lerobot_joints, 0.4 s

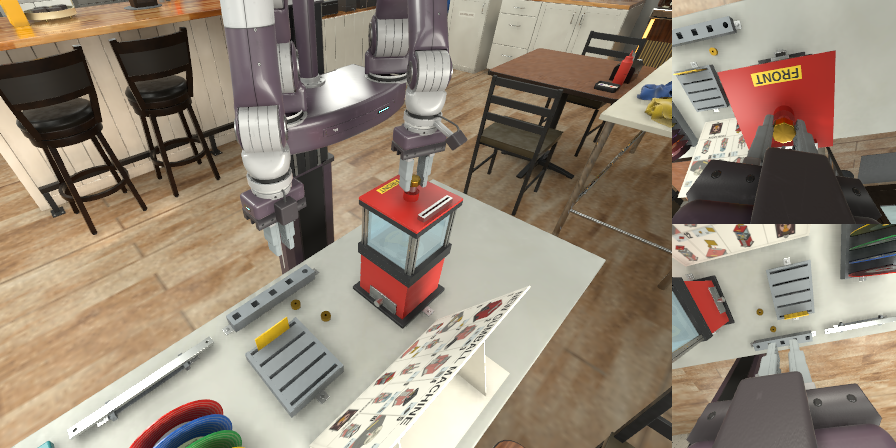R joints 38 10 37 110 0 23 -36, 302 -378 334, 0 0 -100, -3 -100 0, 17. L joints -41 25 24 94 1 36 -161, 364 -74 357, 0 0 -100, 36 93 -1, 31. Torso joints 878. Base. Camera 721 -618 772, -57 51 -64, 68 73 -2
{"right_j1.pos": 37.8, "right_j2.pos": 10.3, "right_j3.pos": 36.9, "right_j4.pos": 110.0, "right_j5.pos": -0.4, "right_j6.pos": 22.7, "right_j7.pos": -36.0, "right_grip.pos": 18, "left_j1.pos": -40.6, "left_j2.pos": 25.3, "left_j3.pos": 23.7, "left_j4.pos": 94.4, "left_j5.pos": 0.7, "left_j6.pos": 36.4, "left_j7.pos": -161.3, "left_grip.pos": 32, "t1.pos": 877.6, "forward.pos": 0.0, "left.pos": 0.0, "turn_left.pos": 0.0}

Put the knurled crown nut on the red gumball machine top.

{"right_j1.pos": 37.8, "right_j2.pos": 10.3, "right_j3.pos": 36.9, "right_j4.pos": 110.0, "right_j5.pos": -0.4, "right_j6.pos": 22.8, "right_j7.pos": -36.0, "right_grip.pos": 18, "left_j1.pos": -40.5, "left_j2.pos": 25.4, "left_j3.pos": 23.6, "left_j4.pos": 94.4, "left_j5.pos": 0.7, "left_j6.pos": 36.6, "left_j7.pos": -161.2, "left_grip.pos": 43, "t1.pos": 877.6, "forward.pos": 0.1, "left.pos": -0.2, "turn_left.pos": 0.0}
